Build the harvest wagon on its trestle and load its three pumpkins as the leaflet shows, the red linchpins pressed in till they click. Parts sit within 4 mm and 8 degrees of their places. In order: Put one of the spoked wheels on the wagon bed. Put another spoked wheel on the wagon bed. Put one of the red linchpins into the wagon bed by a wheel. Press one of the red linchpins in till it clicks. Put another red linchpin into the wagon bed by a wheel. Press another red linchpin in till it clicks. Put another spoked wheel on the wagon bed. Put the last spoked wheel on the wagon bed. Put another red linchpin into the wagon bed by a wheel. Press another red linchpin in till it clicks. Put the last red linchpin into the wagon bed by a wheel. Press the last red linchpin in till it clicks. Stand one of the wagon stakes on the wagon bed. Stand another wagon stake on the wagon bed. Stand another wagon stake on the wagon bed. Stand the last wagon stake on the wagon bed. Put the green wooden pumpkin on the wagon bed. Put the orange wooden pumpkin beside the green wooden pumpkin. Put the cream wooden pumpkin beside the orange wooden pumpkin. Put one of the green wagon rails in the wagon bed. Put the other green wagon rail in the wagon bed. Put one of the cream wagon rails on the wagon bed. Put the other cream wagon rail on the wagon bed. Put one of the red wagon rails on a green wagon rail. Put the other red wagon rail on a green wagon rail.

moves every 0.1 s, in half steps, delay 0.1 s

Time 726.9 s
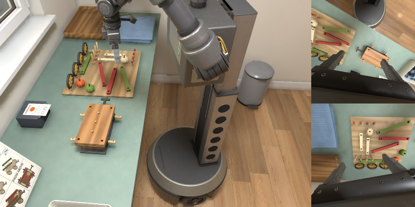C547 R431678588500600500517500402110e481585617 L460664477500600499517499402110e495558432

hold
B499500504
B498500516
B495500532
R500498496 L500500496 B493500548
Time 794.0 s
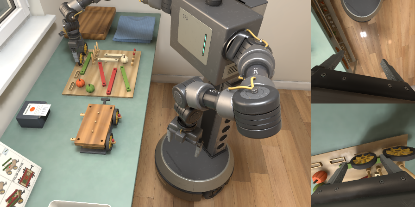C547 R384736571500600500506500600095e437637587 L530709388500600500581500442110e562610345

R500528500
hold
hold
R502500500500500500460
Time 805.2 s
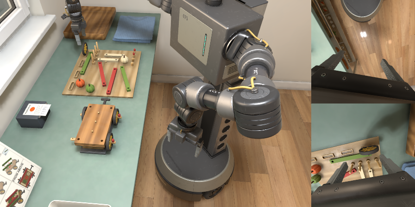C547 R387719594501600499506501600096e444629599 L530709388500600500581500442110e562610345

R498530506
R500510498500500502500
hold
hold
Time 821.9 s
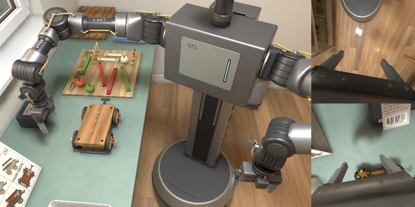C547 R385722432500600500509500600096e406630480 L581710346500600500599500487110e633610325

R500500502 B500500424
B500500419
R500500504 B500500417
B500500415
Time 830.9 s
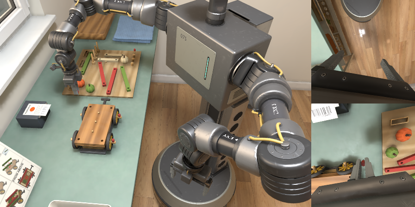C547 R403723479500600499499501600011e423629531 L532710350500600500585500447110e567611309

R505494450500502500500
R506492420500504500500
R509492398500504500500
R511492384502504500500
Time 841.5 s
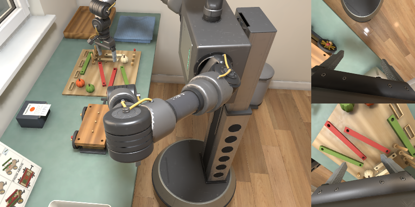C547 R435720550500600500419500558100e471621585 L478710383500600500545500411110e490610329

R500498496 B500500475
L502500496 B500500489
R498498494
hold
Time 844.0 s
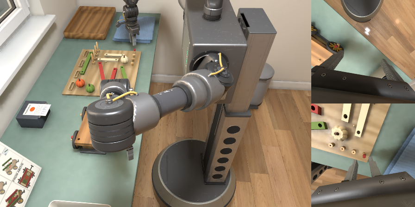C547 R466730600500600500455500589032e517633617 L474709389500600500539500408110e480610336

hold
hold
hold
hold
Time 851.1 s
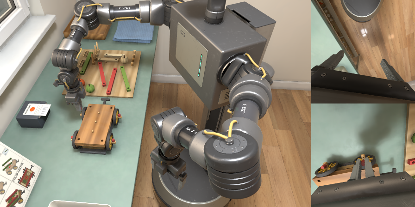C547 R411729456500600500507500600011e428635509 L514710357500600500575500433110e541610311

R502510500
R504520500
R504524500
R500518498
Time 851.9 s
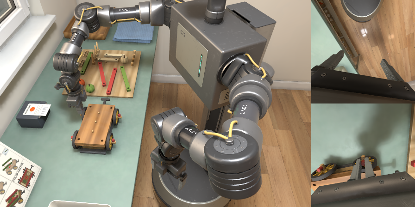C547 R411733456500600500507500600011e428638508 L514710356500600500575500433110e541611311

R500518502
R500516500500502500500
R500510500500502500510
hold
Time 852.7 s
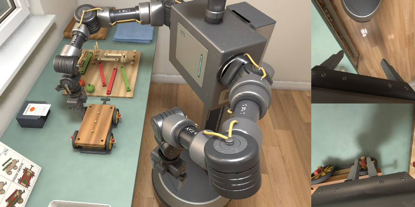C547 R411736456500600500508500600021e428639508 L514710357500600500575500433110e541611311

R502452500500492498540
R508446498500468496540
R520454499500444494540e500456500
R524468499498428494540e502464498
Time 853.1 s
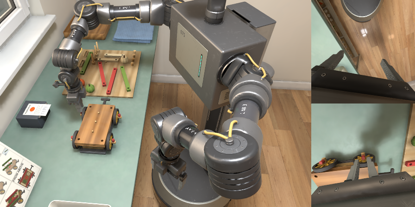C547 R412727456501600500493500600030e428634509 L514710357500600500575500433110e541611311

R524480499496422494540e502468498
R526492499496422494540e502480496
R524494499496424494534
R526498499494422492500
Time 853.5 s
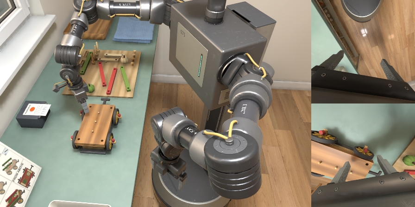C547 R418724455506600500442503582087e428628508 L514710357500600500575500433110e541610311

R524498499492422492500
R526502499492422492500
R524504499490426494500
R520510499492434496500
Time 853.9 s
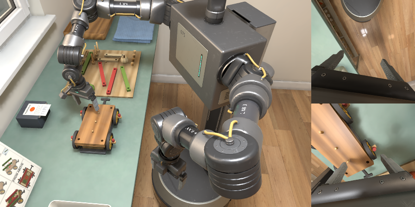C547 R423724455511599499408511539100e428626508 L514710357500600500575500433110e541610311

R518514498492446496500
R512510498496468496500
R504504500
hold
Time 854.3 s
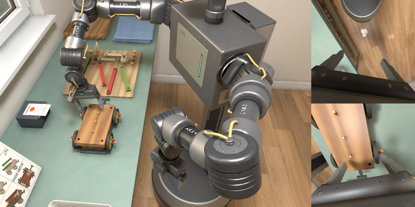C547 R426726455514599499401514507100e429626507 L514710356500600500575500433110e541611311

hold
R502514502
R504526502498500500500
R504532502
R502526500
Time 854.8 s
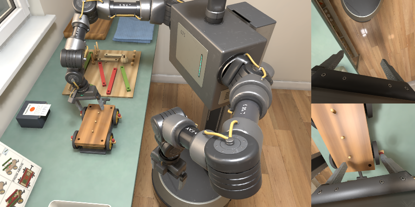C547 R426728455514599499401514508100e428627507 L514710356500600500575500433110e541611311

R500524500500500498500
R502524500500500496500
R502524502500500494500
hold
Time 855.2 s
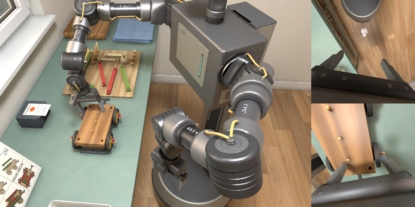C547 R426731455514599499401514508100e428630507 L514709357500600500575500433110e541610311

hold
hold
R500488502
R500460504e502464508
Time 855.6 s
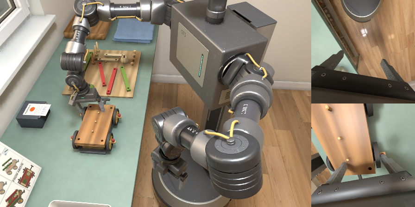C547 R426732455516599498402516508100e428630506 L514710357500600500575500433110e541611311

R492444516500504502500
R485448538500508504500
R474462569502512506500
R464472595504516508500
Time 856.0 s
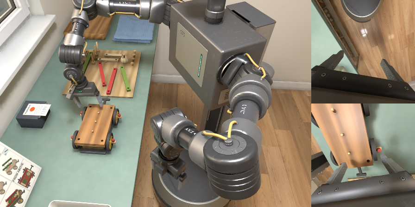C547 R424723458515599498402515510100e429623511 L514710356500600500575500433110e541610311

R455484609504518508500
R453490611504518508500
R455492611502520510500
R455492609502520510500
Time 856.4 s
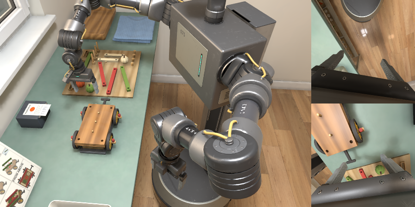C547 R416719479509600499403509522100e430620530 L514710357500600500575500433110e541610311

R457496605502518510500e522514585
R462500597502516510500e524512577
R470500575502514508500
R479500551502510504500
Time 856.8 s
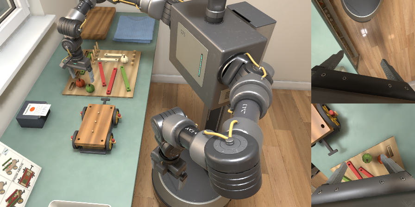C547 R408718501502600499406502535100e435621548 L514710357500600500575500433110e541610311

R489498524
R498500508
hold
hold
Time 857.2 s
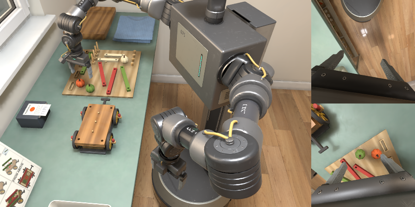C547 R405718508500600499408500539100e437621552 L514710357500600500575500433110e541610311

hold
B500500496
B500500484
B500500471
R500500504 B500500469
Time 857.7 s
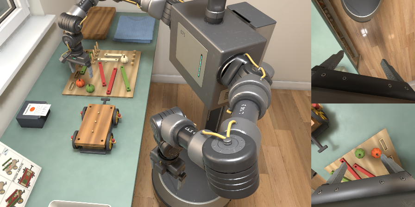C547 R406718510500600500408500540100e438621554 L512710357500600500574500432110e539610311

L498498504 B500500481
R500500500 L500500500
hold
hold
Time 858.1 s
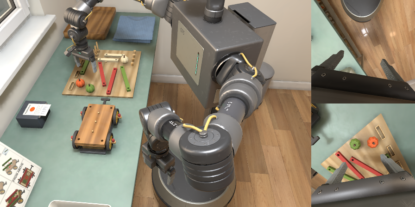C547 R409718521500600499411500546100e444621562 L505709362500600500569500428110e529610314

hold
hold
R497500526500508500460
R495496550500518500460
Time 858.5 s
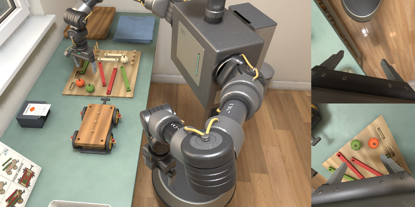C547 R409718520500600500411500546100e444621562 L506710361500600500569500428110e530611313

R492494578500528500460
R491494600500534500460
R489498618500540500460
R487498624500542500466
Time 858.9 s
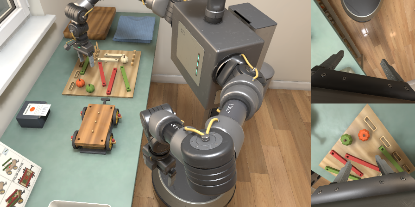C547 R407717534500600500420500561064e449623571 L506710360500600500569500428110e530611313

R487502624500542500500
R489506620502542500500e531506537
R489514608502538500500
R490520588502530500500
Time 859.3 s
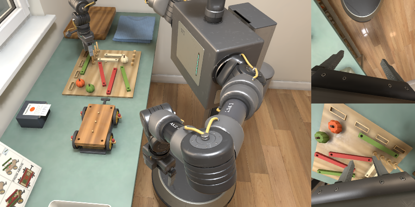C547 R405718559500600499442501582047e457625581 L506710361500600500569500428110e530611313

R495532556502518500500e504530508
R497536524500508502500
R500524506
hold
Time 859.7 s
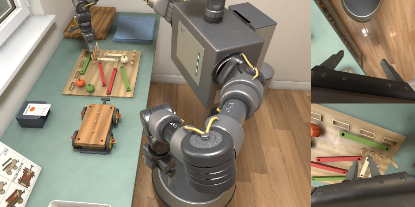C547 R404723572500600500455501589030e459630583 L506710361500600500569500428110e530610313

R500498498
hold
hold
R500516498
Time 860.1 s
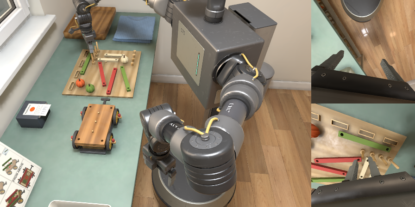C547 R404724572500600500455500589030e459630583 L506710361500600500569500428110e530611313

R500530496502500498500
R500538496
R500538498e492526494
R500538500
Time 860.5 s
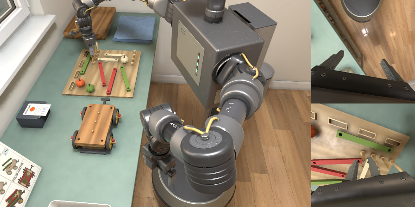C547 R404729571501600500455500589030e457632581 L506710361500600500569500428110e530610313

R502532502
R500518500
R500506500
hold
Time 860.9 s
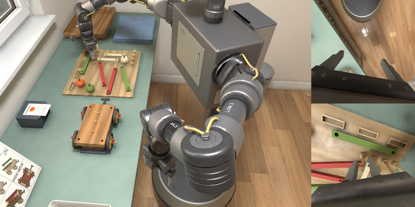C547 R404736572501600500455500589030e456636581 L506710361500600500569500428110e530611313

R502498500500502500470
hold
hold
hold
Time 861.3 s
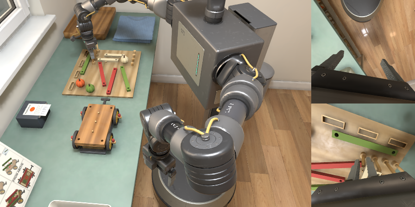C547 R404736571501600500456500590013e456636581 L506710361500600500569500428110e530611313

hold
hold
R500500500
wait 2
R500478500
R502454496
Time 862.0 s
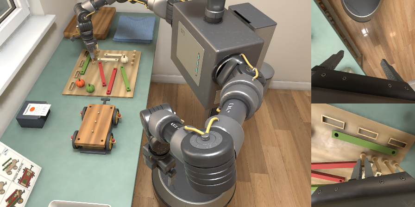C547 R404736571501600500456500590009e456636581 L506710361500600500569500428110e530611313

R507438472500502500500
R515436442500504500500
R522444411500508500500
R529456391500510500500
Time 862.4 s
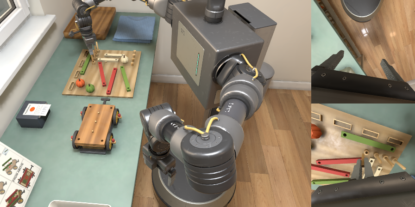C547 R405725566500600500457500590009e458632583 L506710361500600500569500428110e530611313

R531466377500512498500
R533472375500512498500e469480463
R533478375498512498500e463468451
R533480373498512500500e459470443
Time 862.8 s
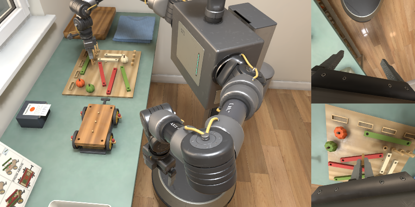C547 R411717542500600501464499593009e455628579 L506710361500600500569500428110e530611313

R533482375500512500500e456478433
R533484371500512500500e454472423
R535486371498512498500e454470409
R533486373498512498500e458476407
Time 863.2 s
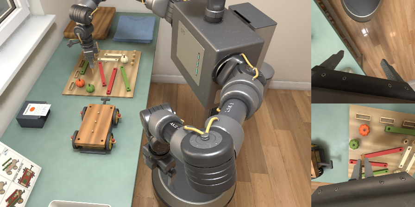C547 R418713516499600501473499596009e446622565 L506710361500600500569500428110e530611313

R533486373498512500500e461488399
R533490375500512500500e465490395
R533490375500510500500
R533490373500512500500e477490383
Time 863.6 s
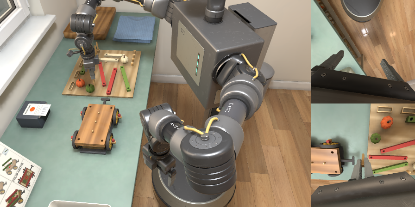C547 R424711490500600500481499598009e437618545 L506710361500600500569500428110e530610313

R533490373498512500500e487478380
R533490373498512500500e495478378
R533492375500512500500e501488378
R535492373500512500500e507500378
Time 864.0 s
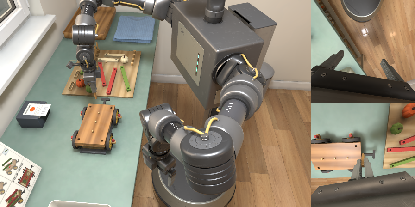C547 R431709464500600500489500599009e434615520 L506710361500600500569500428110e530610313

R533494375500512500500e515502380
R533496373498512500500e523506381
R533500373498512500500e531510381
R533502375498512500500e539512383
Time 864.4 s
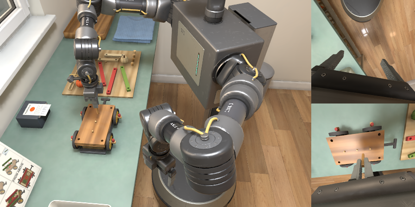C547 R437707438500600501498499600009e437615494 L506710361500600500569500428110e530610313

R531508385498510502500
R524516403500508502500
R518526436500506500500
R507530468
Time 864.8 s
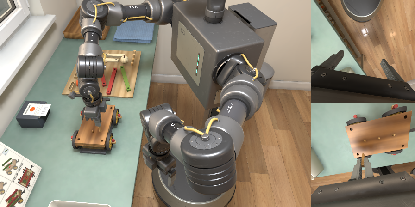C547 R444709414500600501505499600009e445618471 L506710360500600500569500428110e530611313

R500520492
R498508500
hold
hold
